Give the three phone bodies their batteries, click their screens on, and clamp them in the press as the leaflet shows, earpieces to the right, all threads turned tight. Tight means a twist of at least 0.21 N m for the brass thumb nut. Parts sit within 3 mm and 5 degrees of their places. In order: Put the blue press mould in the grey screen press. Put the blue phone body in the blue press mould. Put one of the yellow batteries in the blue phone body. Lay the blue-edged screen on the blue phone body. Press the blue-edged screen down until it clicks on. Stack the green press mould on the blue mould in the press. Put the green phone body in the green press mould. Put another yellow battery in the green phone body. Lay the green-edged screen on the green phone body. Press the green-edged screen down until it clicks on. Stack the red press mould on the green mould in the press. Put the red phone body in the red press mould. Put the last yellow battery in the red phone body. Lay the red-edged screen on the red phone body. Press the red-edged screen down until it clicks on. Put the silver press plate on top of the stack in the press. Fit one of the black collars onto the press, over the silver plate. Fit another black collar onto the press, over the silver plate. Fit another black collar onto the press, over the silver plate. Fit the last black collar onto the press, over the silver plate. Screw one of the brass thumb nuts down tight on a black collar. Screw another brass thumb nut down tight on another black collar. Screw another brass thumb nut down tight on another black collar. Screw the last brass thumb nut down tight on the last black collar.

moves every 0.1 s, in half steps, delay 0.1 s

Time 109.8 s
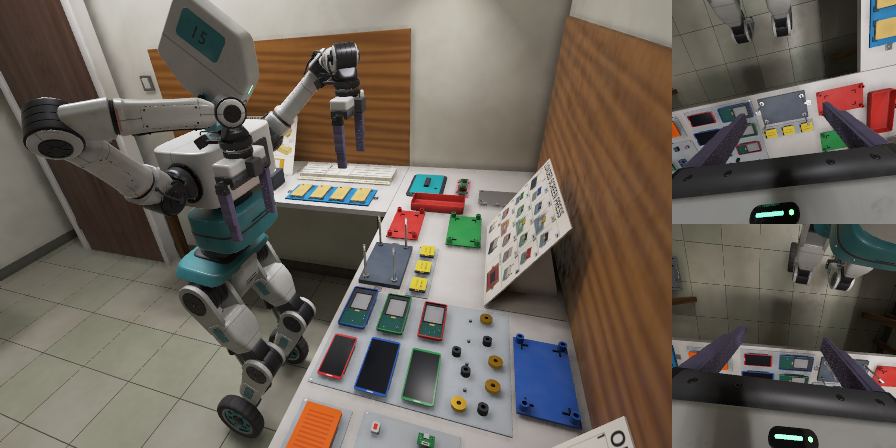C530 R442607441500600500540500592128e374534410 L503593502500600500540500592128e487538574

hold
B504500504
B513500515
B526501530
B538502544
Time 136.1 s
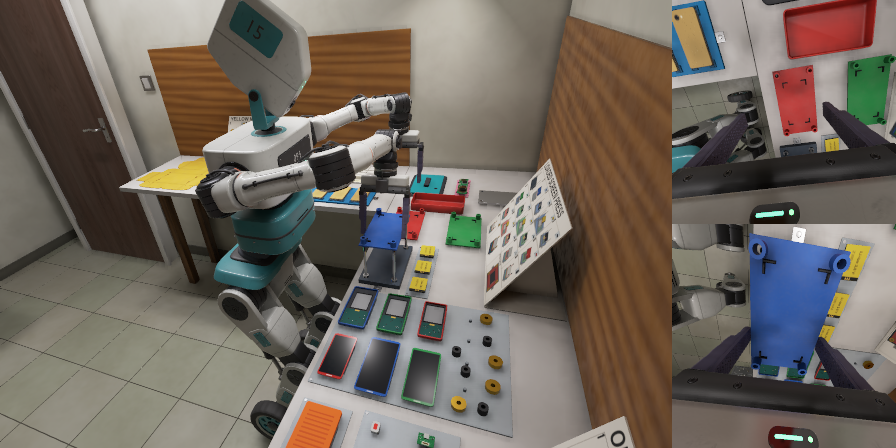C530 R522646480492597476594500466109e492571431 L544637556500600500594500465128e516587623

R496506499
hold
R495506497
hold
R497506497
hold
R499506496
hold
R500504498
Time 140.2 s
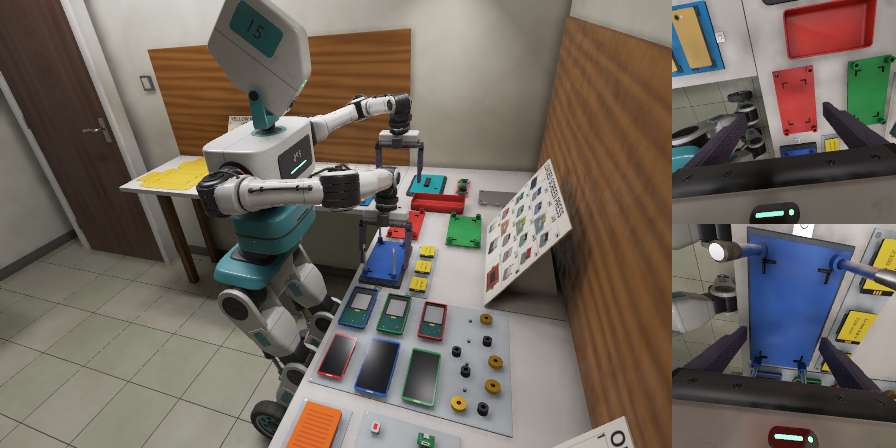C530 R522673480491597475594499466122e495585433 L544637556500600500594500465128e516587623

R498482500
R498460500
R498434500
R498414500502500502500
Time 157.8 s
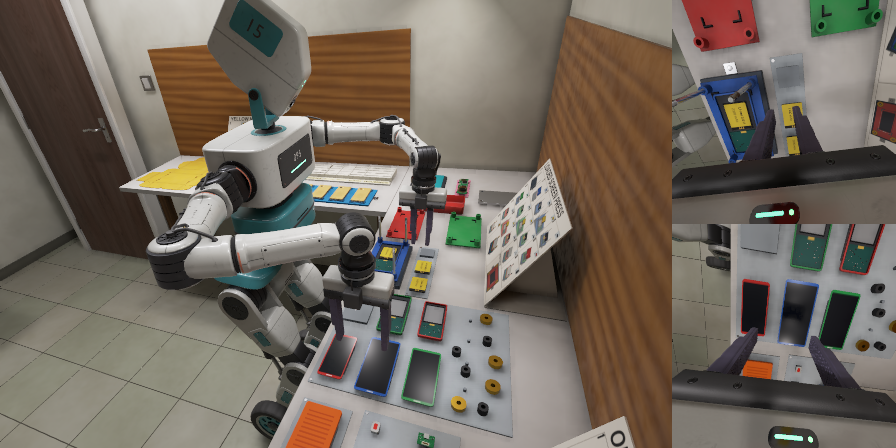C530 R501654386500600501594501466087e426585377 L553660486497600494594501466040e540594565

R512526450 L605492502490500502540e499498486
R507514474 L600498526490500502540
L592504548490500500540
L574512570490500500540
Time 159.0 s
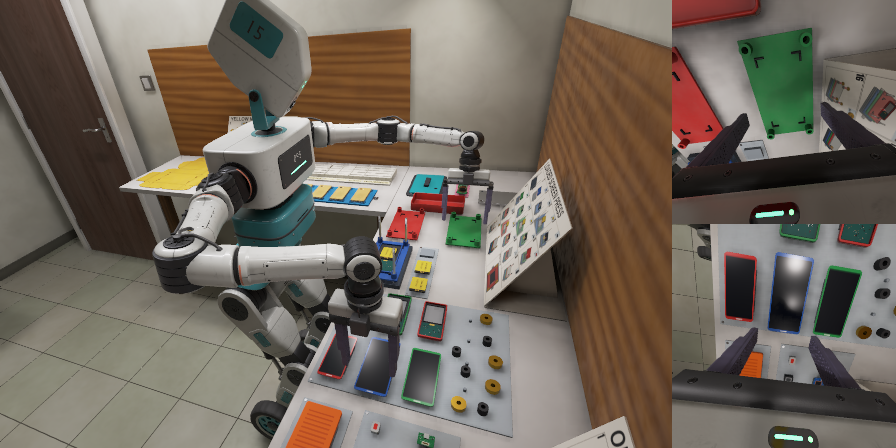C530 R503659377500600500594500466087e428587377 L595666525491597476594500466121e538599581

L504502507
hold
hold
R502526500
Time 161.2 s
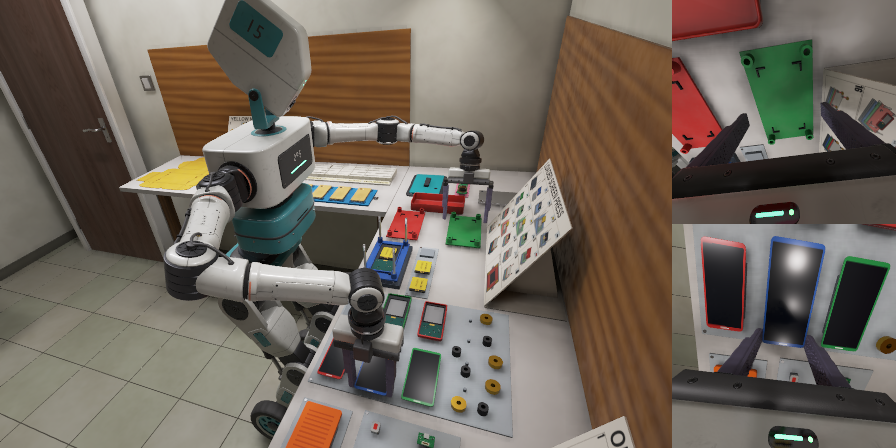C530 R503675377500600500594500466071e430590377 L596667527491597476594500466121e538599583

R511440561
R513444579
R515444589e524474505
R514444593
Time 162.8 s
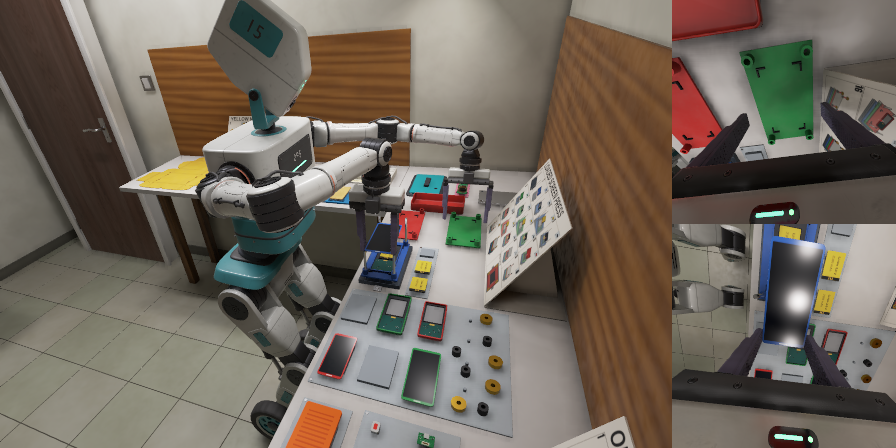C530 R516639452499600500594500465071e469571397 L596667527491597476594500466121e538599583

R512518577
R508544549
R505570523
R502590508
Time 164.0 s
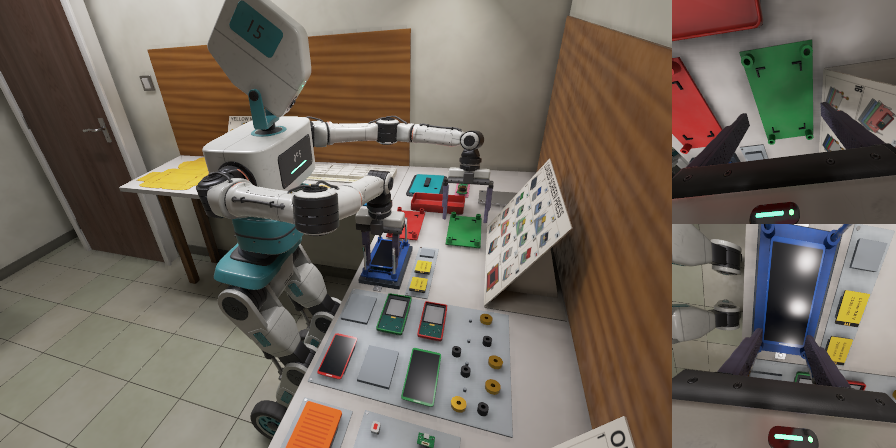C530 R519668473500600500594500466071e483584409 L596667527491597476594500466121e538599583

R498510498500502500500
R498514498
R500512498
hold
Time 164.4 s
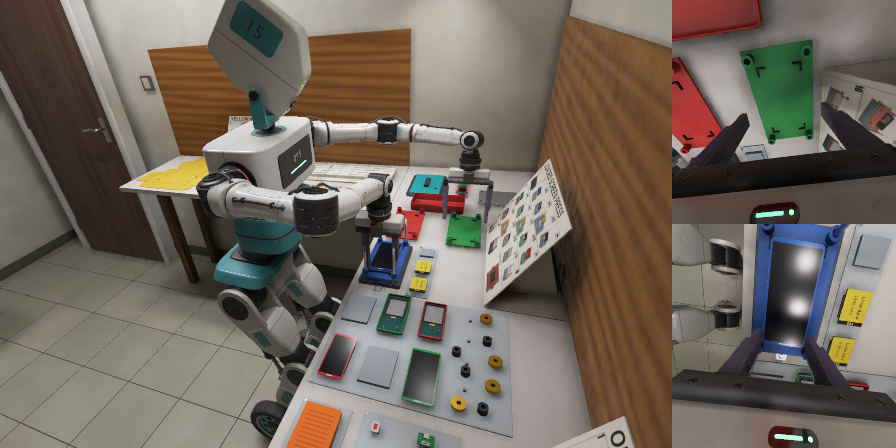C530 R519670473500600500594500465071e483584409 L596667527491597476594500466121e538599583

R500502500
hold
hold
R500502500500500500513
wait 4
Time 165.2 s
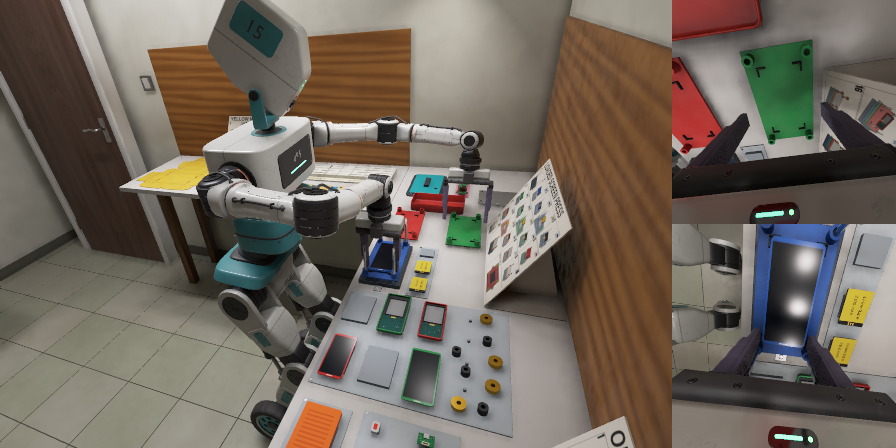C530 R519670472500600500594500465084e483585409 L596667527491597476594500466121e538599583

hold
R500494502
R501484504e501484504
R504480511500500500460
R509490525500500500460
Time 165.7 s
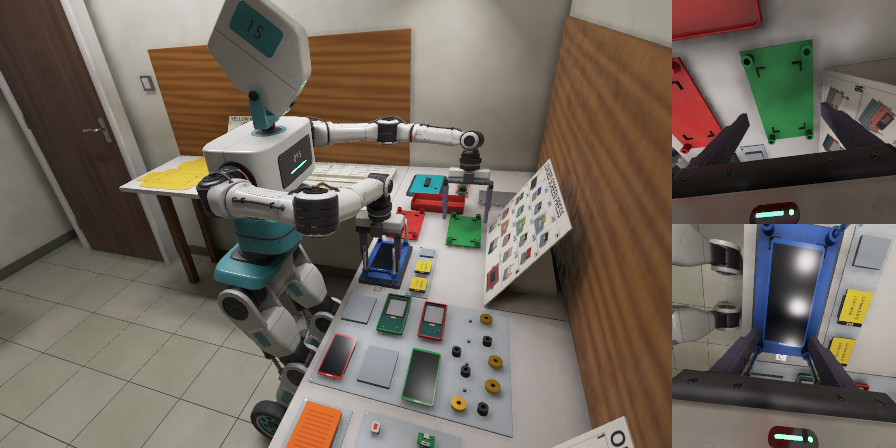C530 R519669473500600500594500465084e483584409 L596667527491597476594500466121e538599583

R515498540500500500460
R519502553500500500466
R520500555
R516500546
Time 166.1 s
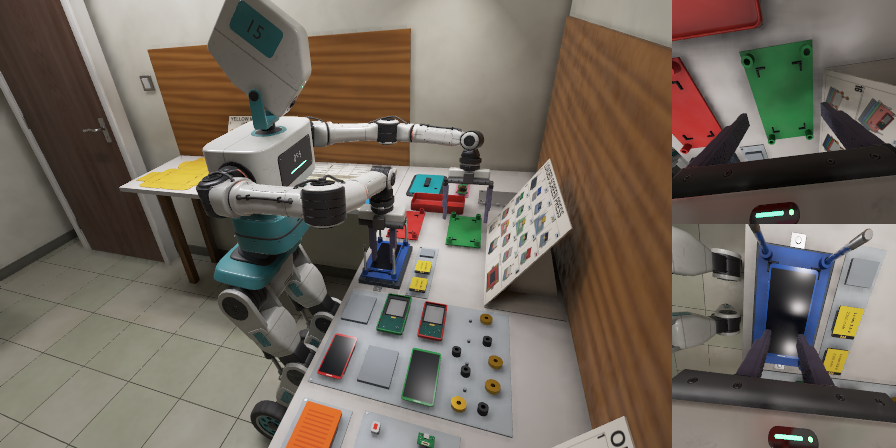C530 R522668481500600500594500465044e488583416 L596667527491597476594500466121e538599583

R510500529
R504500511
hold
R500500500500500500494
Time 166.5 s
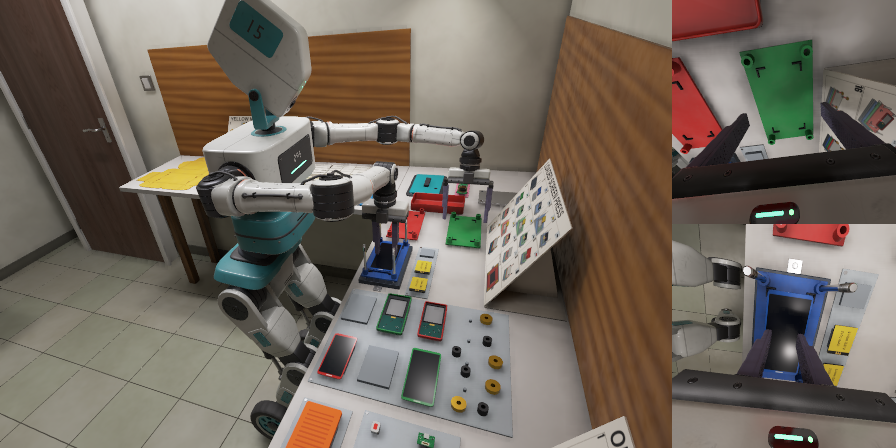C530 R524668488500600500594500465039e491584422 L596667527491597476594500466121e538599583

hold
R500502500
R500508498
R500514498
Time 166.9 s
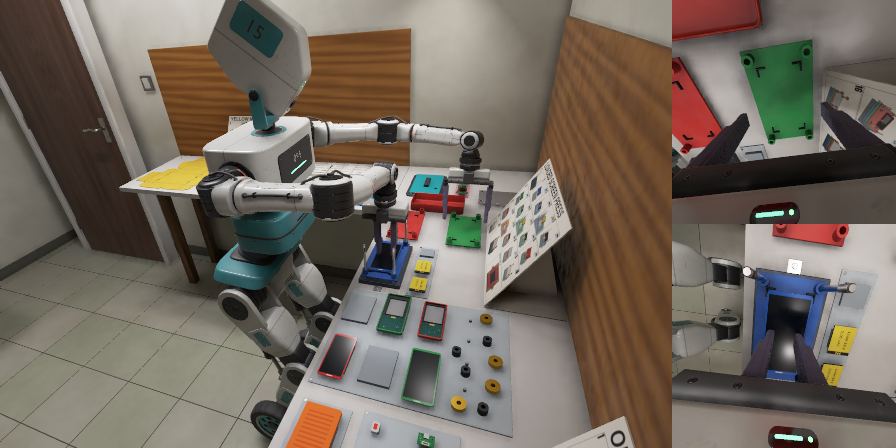C530 R524668488500600500594500465033e491584422 L596667527491597476594500466121e538599583

R500516500
R500516500
R500522500
R500526500
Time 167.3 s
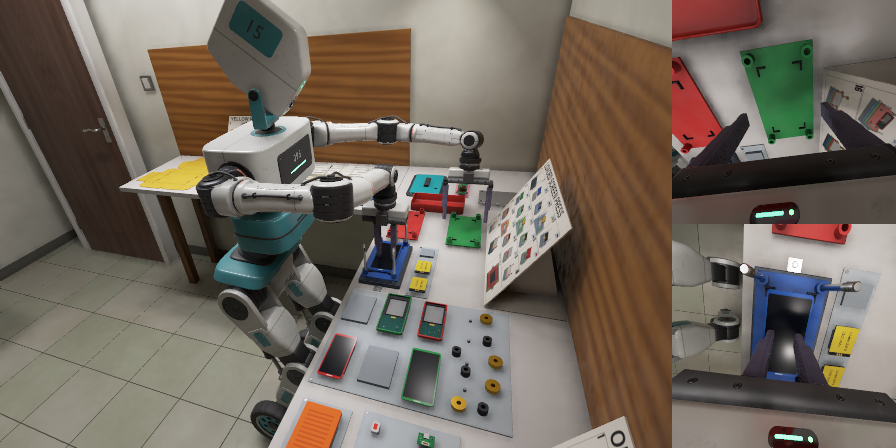C530 R524669488500600500594500465033e491585422 L596666527492597476594500466121e538599583

R500528500
hold
hold
L506518499500500500496
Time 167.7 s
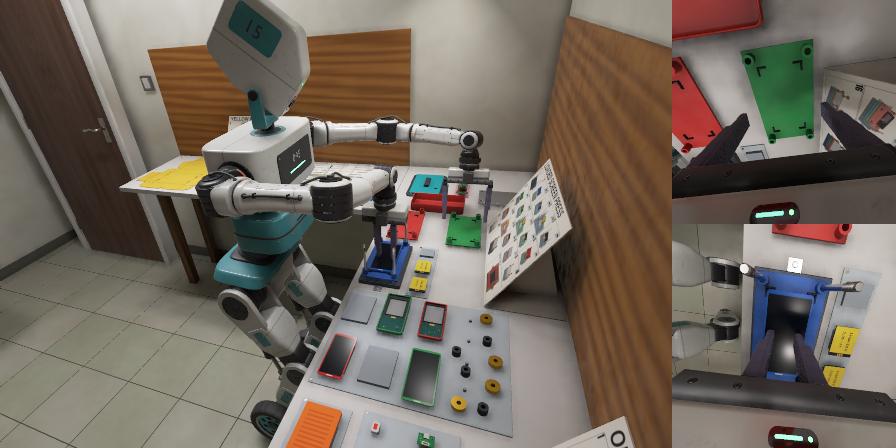C530 R524670488500600500594500465033e491585422 L596666527492597476594500466121e538599583

L507532496500498500500
L507538496
L504536499
L504532501
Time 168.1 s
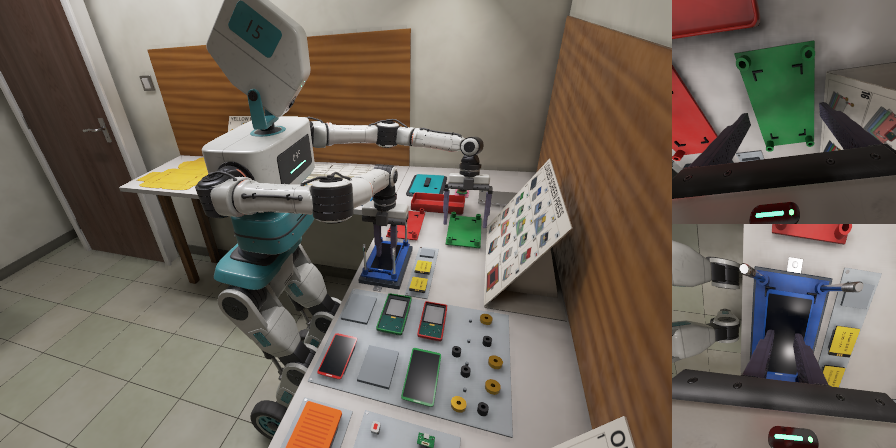C530 R524670488500600500594500465033e491585422 L596672526492597476594500467117e538602581

L502530502
L502520500
hold
hold
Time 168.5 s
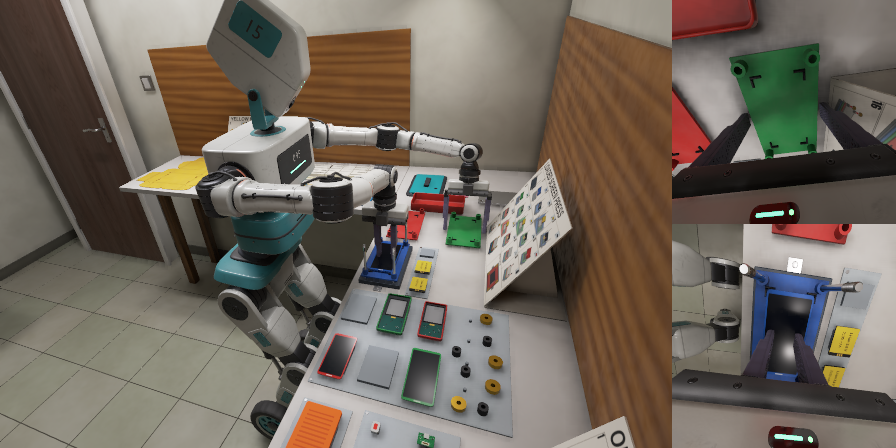C530 R524670488500600500594500465033e491585422 L597677527492597476594500467117e537605580

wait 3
L504504499
L506504499
hold
hold
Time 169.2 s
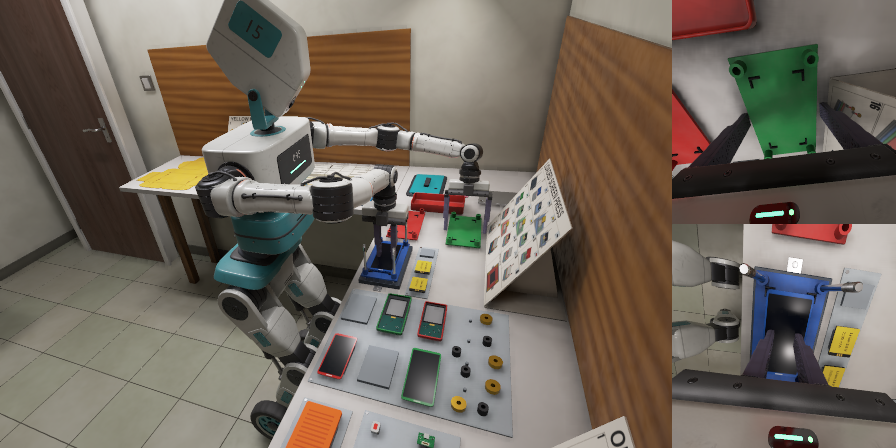C530 R524670488500600500594500465033e491585422 L597677527492597476594500467117e538605580

hold
L502502500500500500477
hold
hold
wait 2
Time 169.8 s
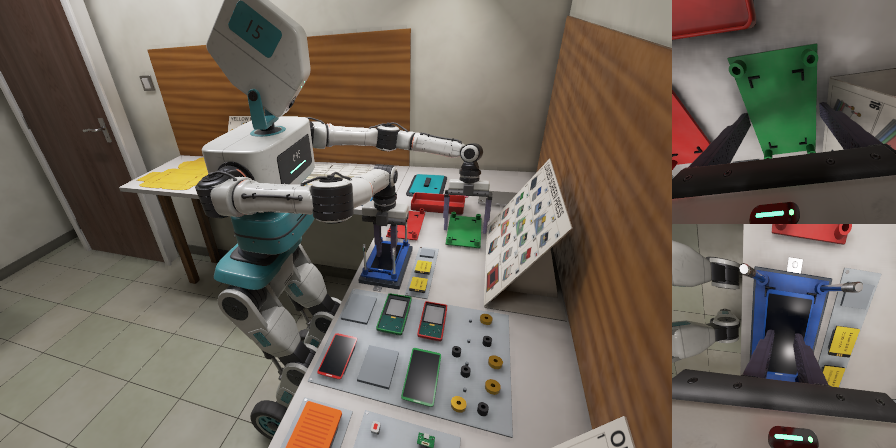C530 R524670488500600500594500465033e491585422 L597677526492597476594499467117e538605580

hold
R500510500 L502490500
R500486500 L502466500
R500448500 L498440498
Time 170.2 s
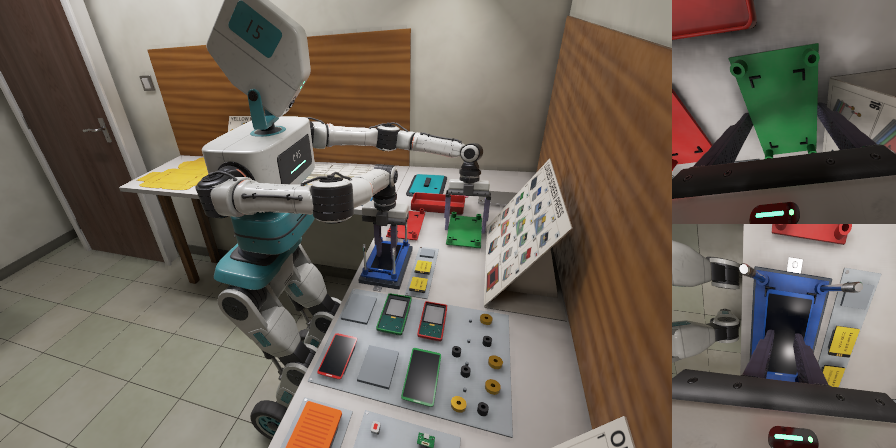C530 R524670488500600500594500465033e491585422 L597677526492597476594500467109e538604580

R500410500 L489422494
R498398492 L470424486e499466525
R499402478 L449436472e496470531
R498422453500500500540 L433444463e494476532
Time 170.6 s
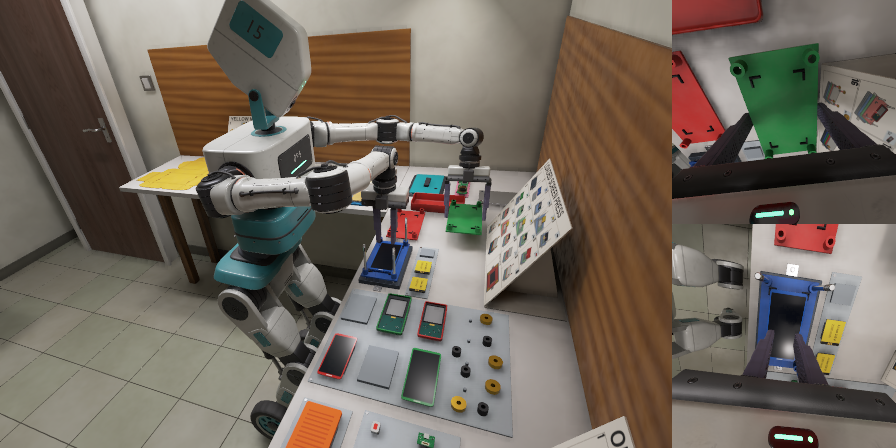C530 R524656487500600500594500465033e489577421 L596664525493597476595499467109e538598584

R499450427500500500540 L426444458500502502500
R499476406500500500540 L421444457
R498498396500500500540 L421446457
R498516394498500500534 L421450457
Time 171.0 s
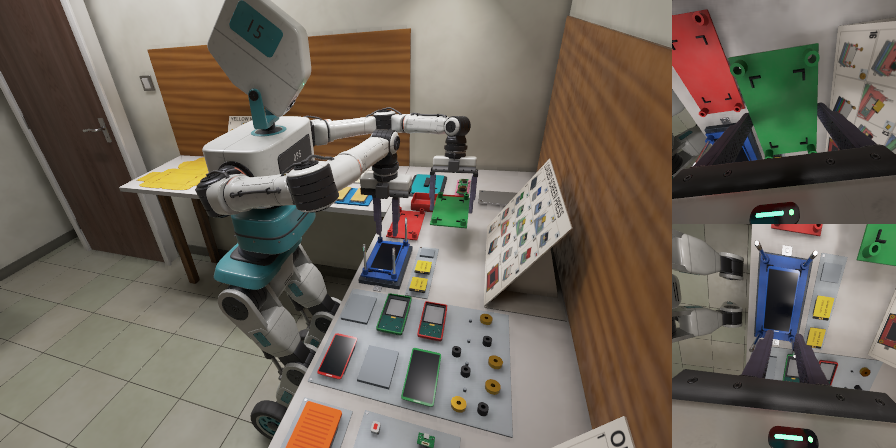C530 R524642475501600500594500465035e481572410 L581651518493597476594499467109e536593590

R496530396e451516443 L419456456
R497542400e452520449 L414464453
R498550404e456530454 L412472451498502502500
R497558411e459530462 L410482450
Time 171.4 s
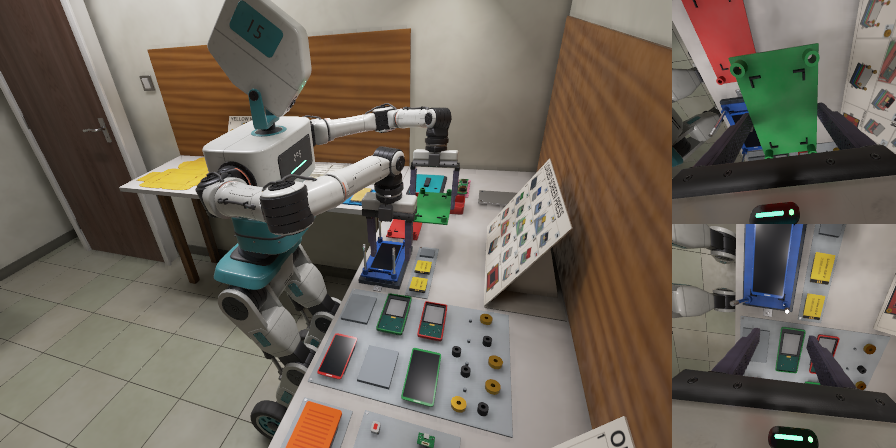C530 R524647450501600500594500465080e470576397 L561640507492597476594499467109e536590590

R499562418 L410492450e506488478
R501558436500500500500 L410498450
R498554464 L410502452
R499540486 L417506456
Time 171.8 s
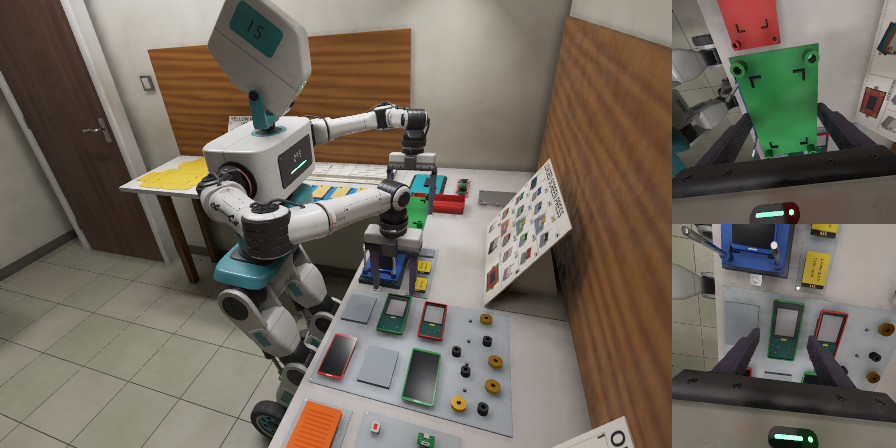C530 R523660432500600501594500465080e462582389 L541638496492597476594499466109e537588585

L431510464
R500504500 L451518473
L475530487
L493526495
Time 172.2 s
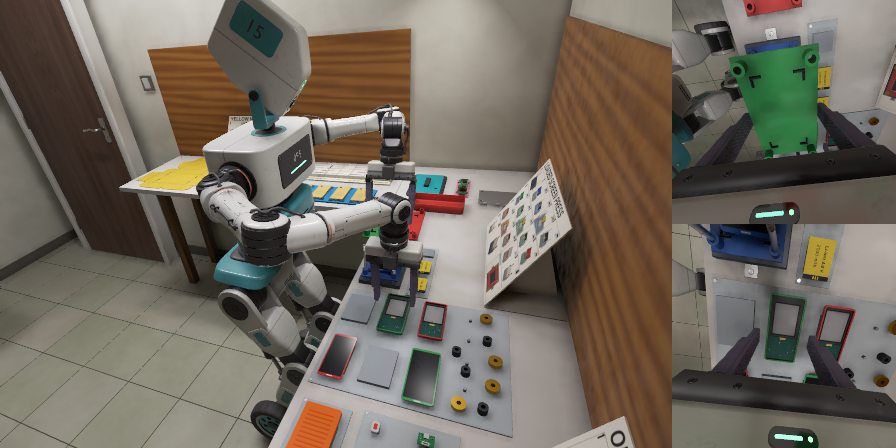C530 R523665431500600500594500465080e462585389 L527640488492597476594500466109e539588578

L500512498
L500502500
hold
hold
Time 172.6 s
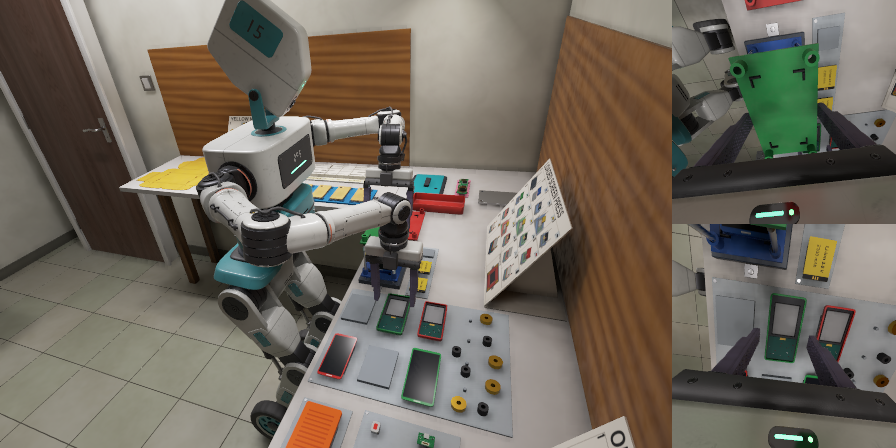C530 R523665431500600500594500465080e462585389 L525644487491597476594500466109e539590577

hold
hold
L498498500
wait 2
L500498500
hold
L500500500
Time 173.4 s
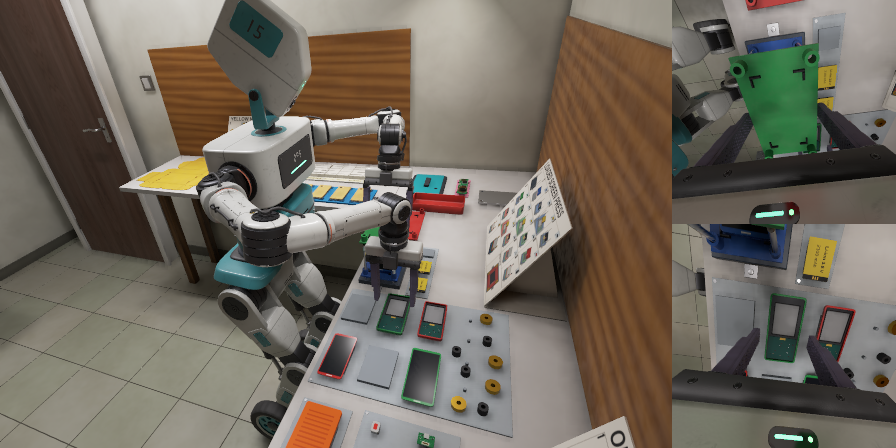C530 R523665431500600500594500465080e462585389 L525644487491597476594500466109e539590577

L500508500500502500500
L498518500
L498520500
L500518500
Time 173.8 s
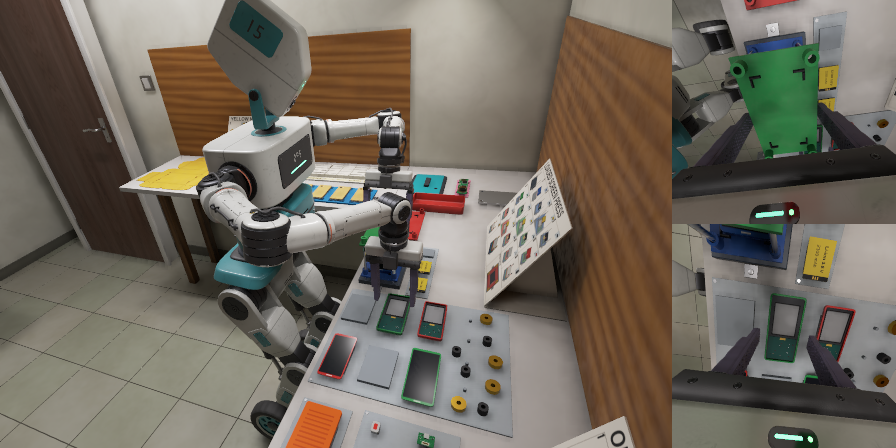C530 R523665431500600500594500465080e462585389 L525646487491597476594500465109e539591577

L500512500
hold
hold
hold
L500520500
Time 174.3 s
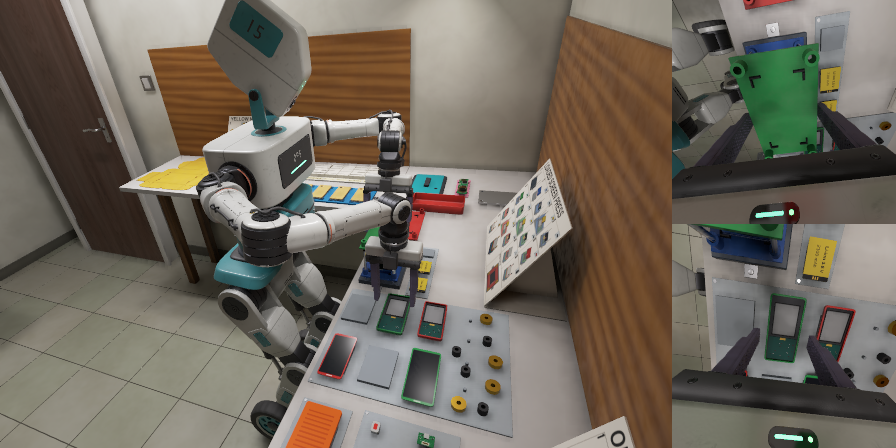C530 R523665431500600500594500465080e462585389 L525649487491597476594500465109e539593578

L502546500e499514506
L502566502
L500572500
L500564500
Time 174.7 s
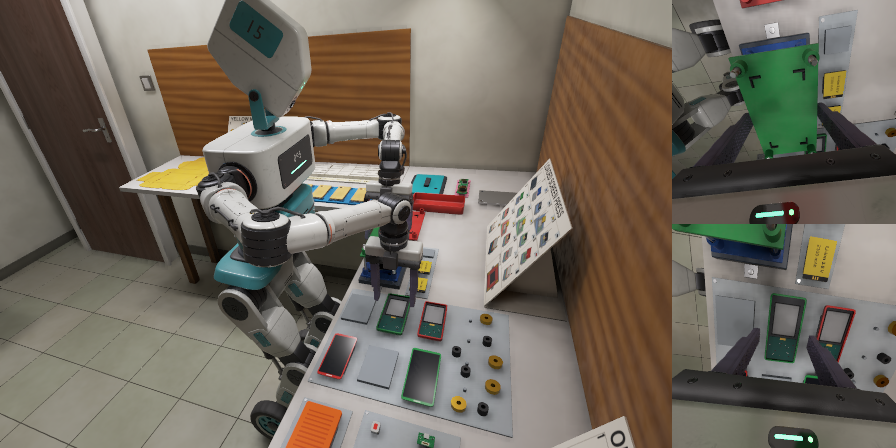C530 R523665431500600500594500465080e462585389 L525657487491597476594500466109e539596578

L500548500
L500524500
hold
hold
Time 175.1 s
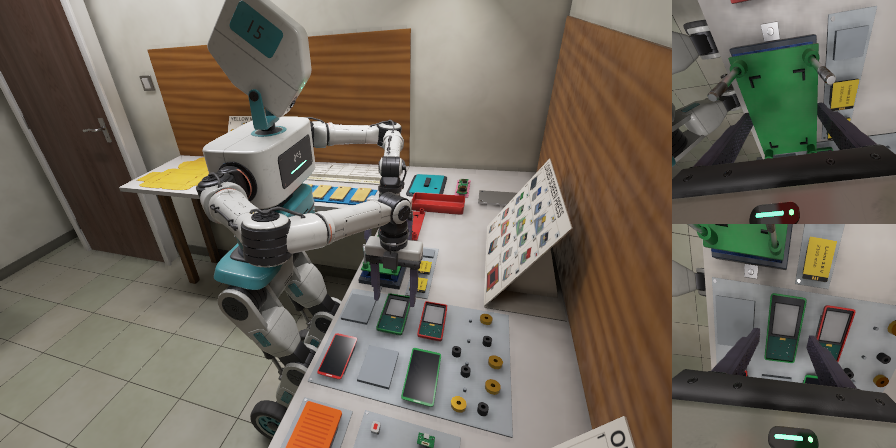C530 R523665431500600500594500465080e462585389 L525668487491597476594500465109e538602578

R500514500500498500500
R500528500
R500534500
R500534498
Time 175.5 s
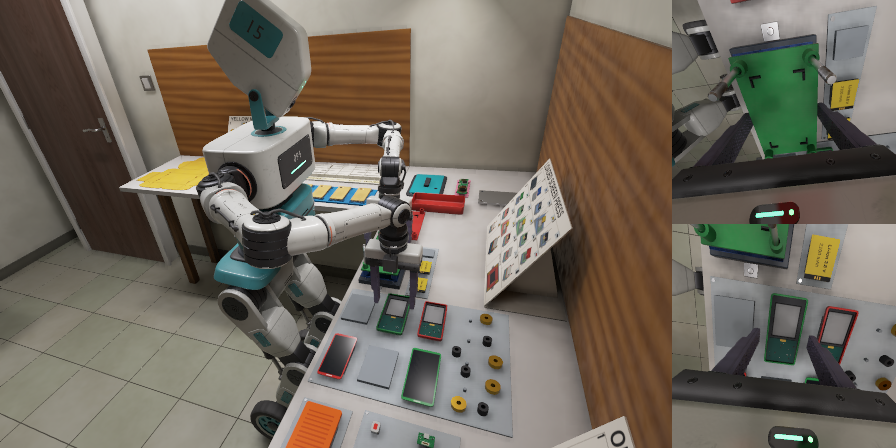C530 R523667431500600500594500466080e462586389 L525668487491597476594500465109e538602578

R500532498
R500526500
R500516500
hold
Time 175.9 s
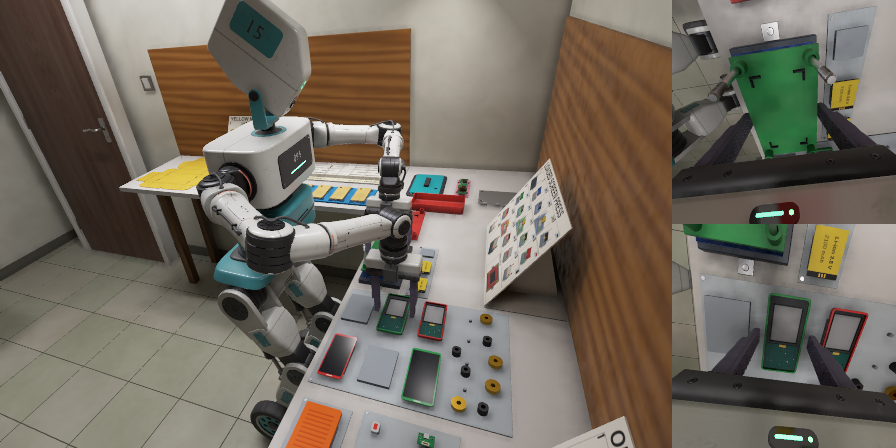C530 R523675430500600500594500466080e463590389 L525668487491597476594500465109e538602578

hold
hold
R500500500500500500471 L500502502500502500513
hold
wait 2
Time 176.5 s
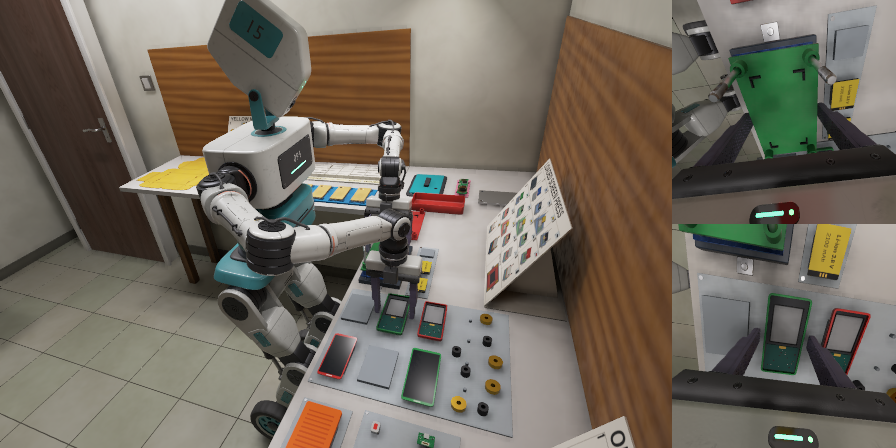C530 R523675430500600500594500466069e463590389 L525668487491597476594500465109e538602579

hold
hold
hold
hold
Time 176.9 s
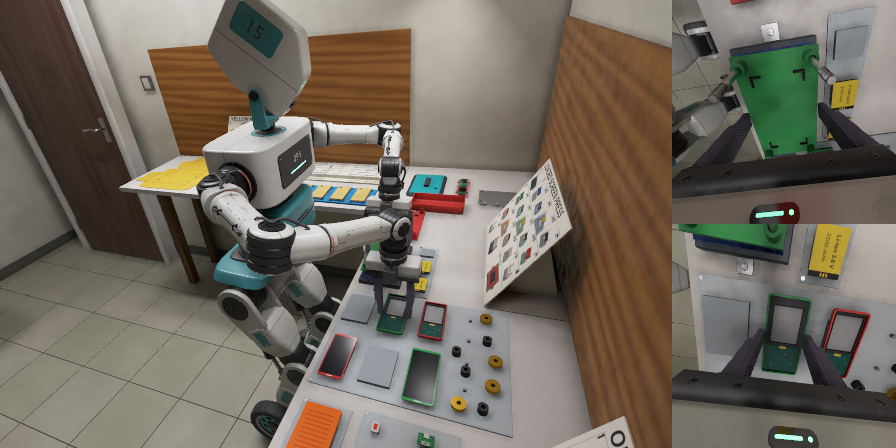C530 R523675430500600500594500466065e463590389 L525668487491597476594499465122e538602579

R500486500 L500488498
R500460500 L500464498
R501430506 L501438504
R501410514 L502416512502500500500
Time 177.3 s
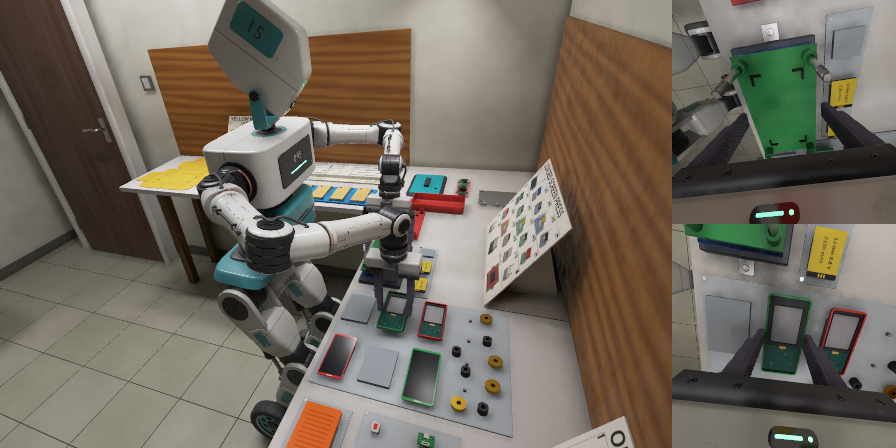C530 R523671430500600500594500466065e462588389 L525665487491597476594500465122e538600578

R500402531 L508414529504500499500
R500404549e519450521 L515424552506500499500
R502416565e529454529 L522444573508500498500
R502428579e539458539 L525464589510500498500
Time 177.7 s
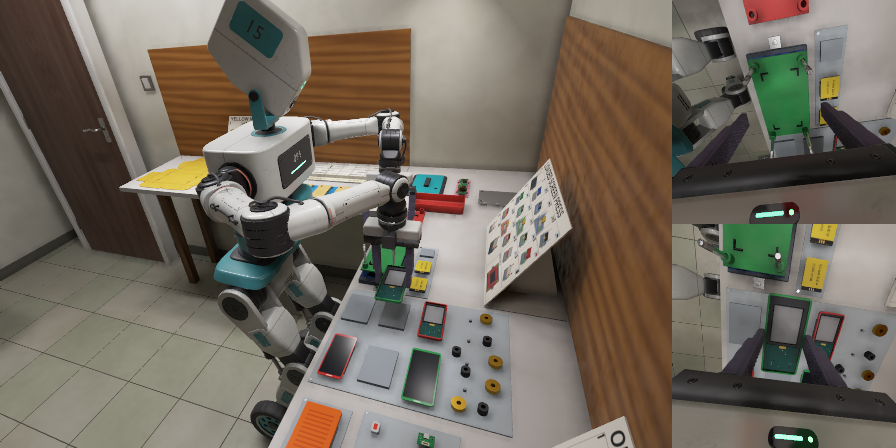C530 R523654435501600500594500466065e464579391 L526649492492597477594499465122e538592583

R502438587 L527480597512500498500
R503440589 L529486598511500496500
R503446591 L529490600511498496500e468486570
R502458596 L527492601511498496500
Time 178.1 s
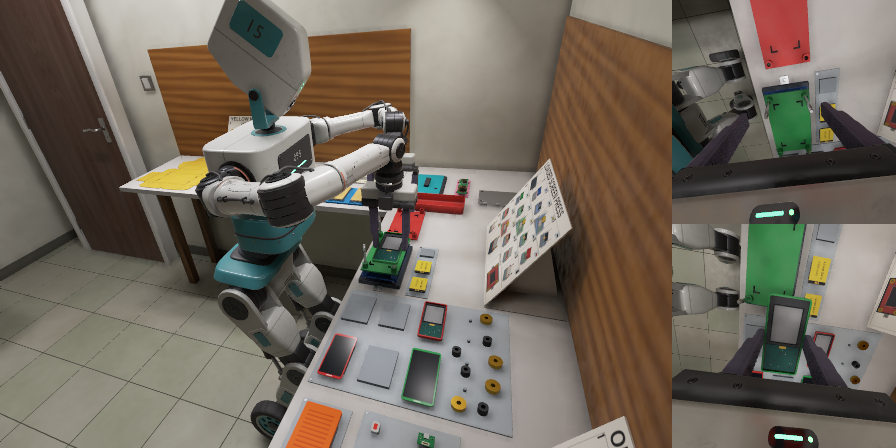C530 R524636455500600500594500466065e473571400 L533641514495599485594500465122e533588598

R502484598 L527490599512500498500
R504516595 L527490599512500498500
R502550585 L529490598511500496500
R502576569e537524547 L529490596511500496500
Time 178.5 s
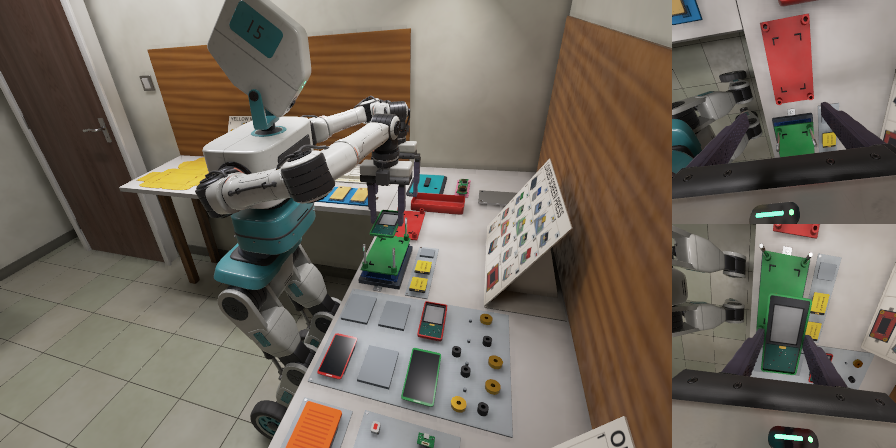C530 R524633476500600500594500466065e482567414 L539639536497600492594500466122e525587613

R502592547 L524492583510500498500
R501598524 L517494562508500498500
R500592508 L512496536506500499500
R498570500 L505498515
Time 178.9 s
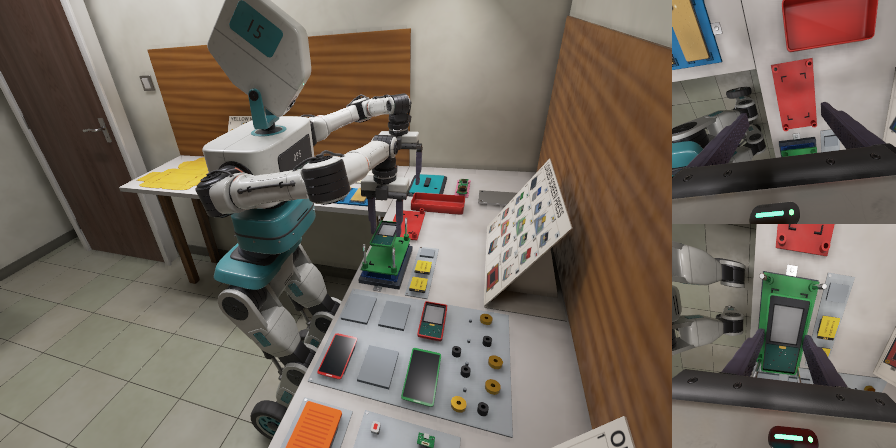C530 R525652487500600500594500466065e489575422 L544637554499600498594500465122e517587622

R500542500
R500518500
hold
hold
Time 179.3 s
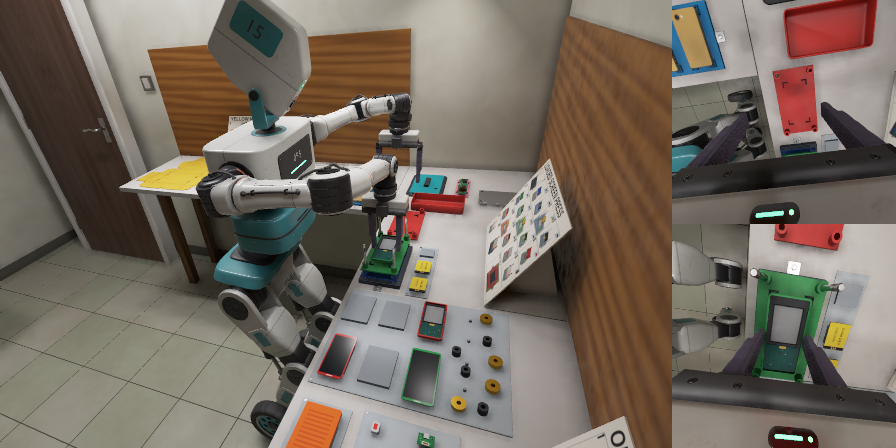C530 R524662487500600500594500466065e490580422 L544637556500600500594500465122e516587623

hold
R502506500500502500500
R504514499
R502516500
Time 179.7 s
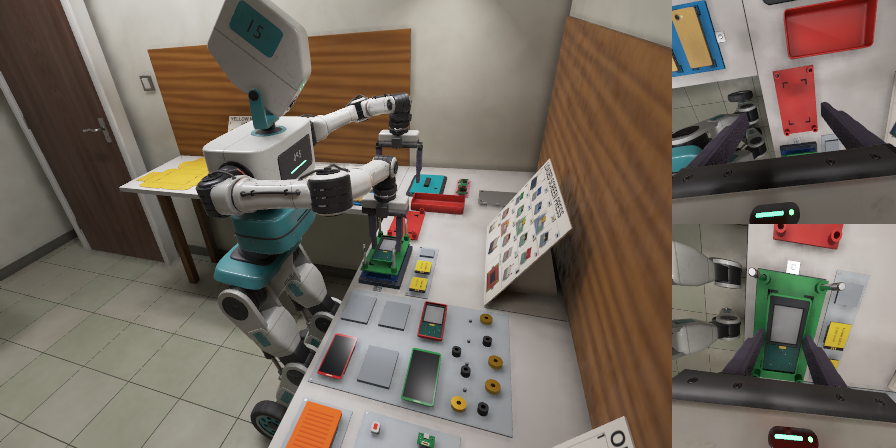C530 R525663487500600500594500465065e490581422 L544637556500600500594500465122e516587623

R500514500
R498510500
hold
hold
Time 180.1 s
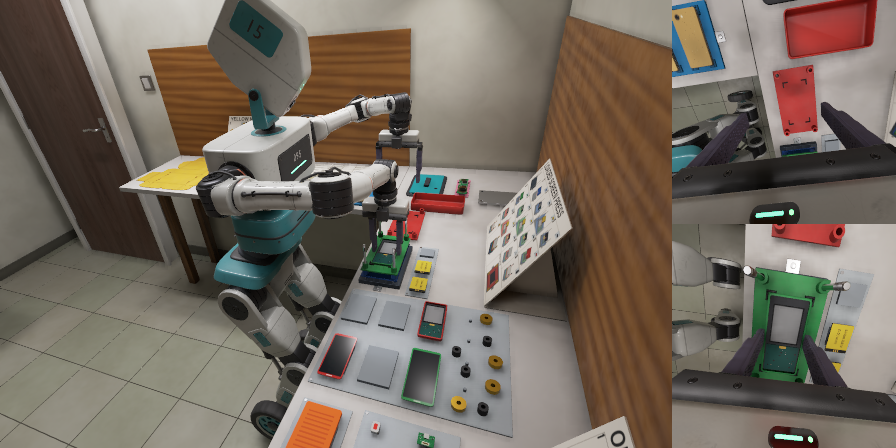C530 R525666487500600500594500465065e491582422 L544637556500600500594500465122e516587623

hold
R500502500500500500513
hold
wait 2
R500484500 L501496487500500500460
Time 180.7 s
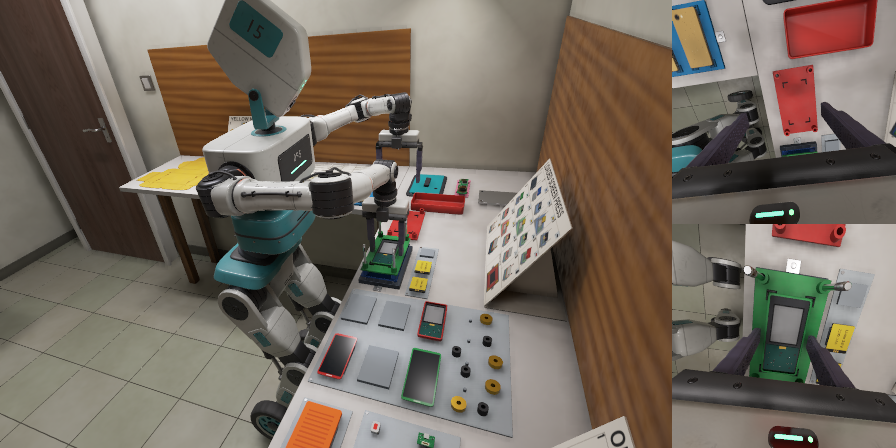C530 R525666487500600500594500465078e491582422 L544637556500600500594500465122e516587623

R500458500 L504492462500500500460
R499432494 L507486435500500500460
R494412483 L508480412e555478429
R484412464 L508480400
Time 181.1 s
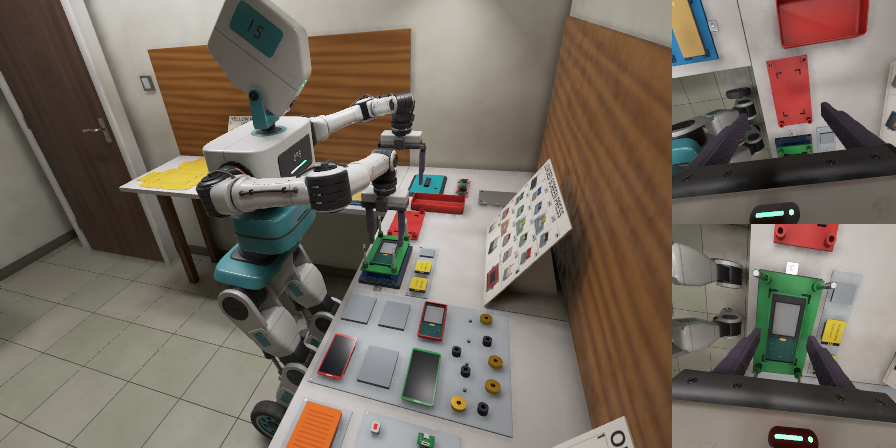C530 R524655486500600500594500465078e490578421 L545635545499600500594501465114e522586617

R473426440 L509484396500500498460
R465450420 L511494396500500498475
R460474408e436486421 L511506396
R457488403e430494423 L509522398
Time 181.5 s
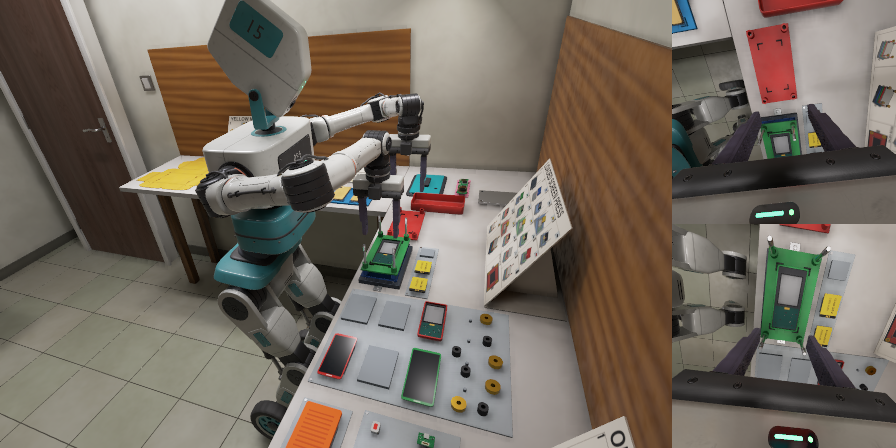C530 R518641472501600501594499465078e481571410 L547632523500600501594500465068e533582597

R455492401 L508534402
R455494401 L509546406
R457494401 L510554410
R457494401 L509562416
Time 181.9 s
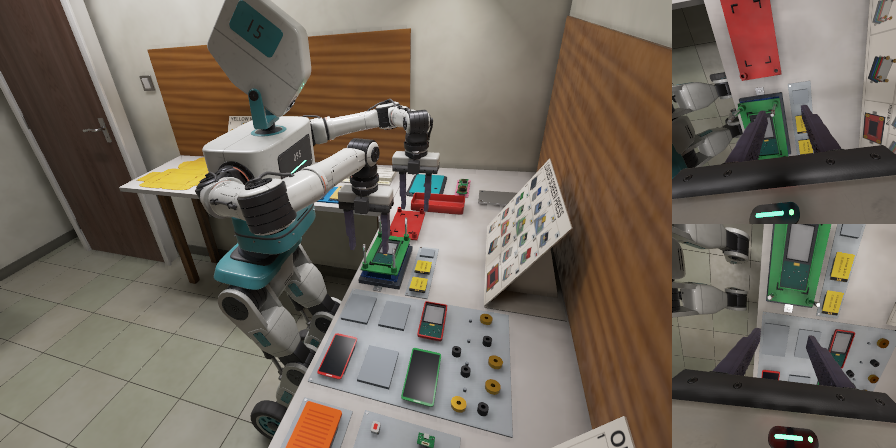C530 R508639451501600501594499465078e464571393 L549640502500600501594501465057e539584577

R457494401 L509566418e501522428
R457494401498498502500e408514460 L508568421
R457494403e409512468 L509568427
R462494416 L506566443
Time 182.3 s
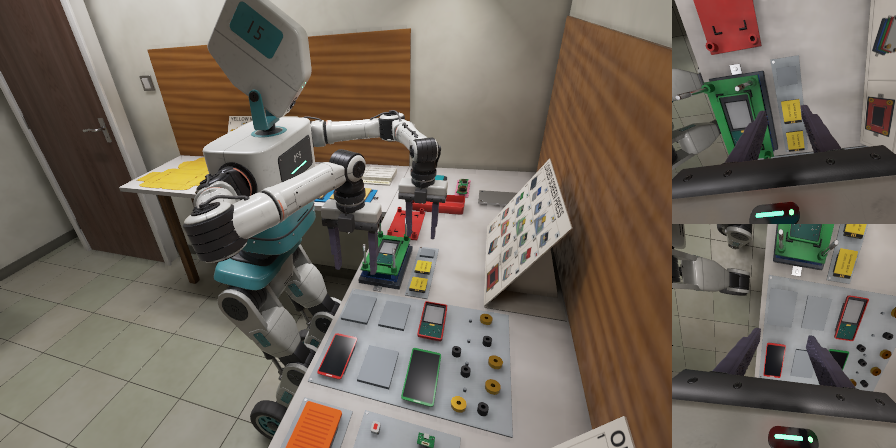C530 R499638429501600501594500466078e443575382 L551654484500600501594501465057e539589559

R470496437 L506558470
R483496461 L504540489
L502520500
R499500496
